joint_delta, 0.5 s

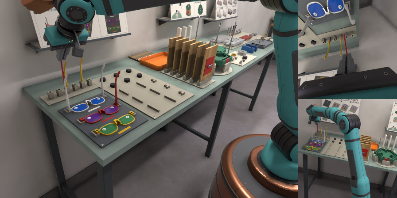R joints -8 21 80 -34 57 62, 964 22 938, 46 -41 -79, 66 75 -1, 4. Camera 669 657 1173, 0 -86 -51, -100 -4 6

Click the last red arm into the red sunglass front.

R421444596473515597496
